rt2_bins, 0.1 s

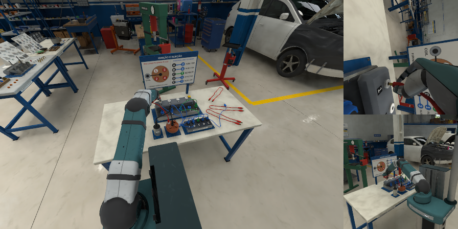R -160 -772 955, -52 -24 -82, 35 -93 6, 3, tips 14 34 124, 16 58 125, 6 45 63. Base. Head -103 45. Camera -78 93 1628, -16 -69 -71, -98 22 0

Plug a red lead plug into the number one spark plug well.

0 128 128 127 128 128 128 255 128 128 128 128 128 128 128 128 128 128 128 128 128 128
